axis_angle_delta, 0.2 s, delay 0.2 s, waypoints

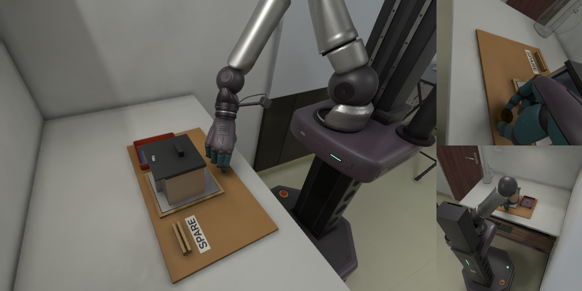R 390 -80 777, 0 0 -100, 64 76 0, 9, tips 15 29 124, 15 63 125, 6 43 72, -10 40 63, -21 40 56. Camera 658 313 1240, -40 -66 -63, -87 50 3

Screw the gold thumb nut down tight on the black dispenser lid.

position: -0.1 -0.1 1.9; gripper: 0.0; thumb: 0.1 0.7 -0.2; index: 0.1 -0.7 -0.1; middle: 0.0 0.0 -0.4; ring: 0.0 0.0 -0.3; little: 0.0 0.1 -0.3
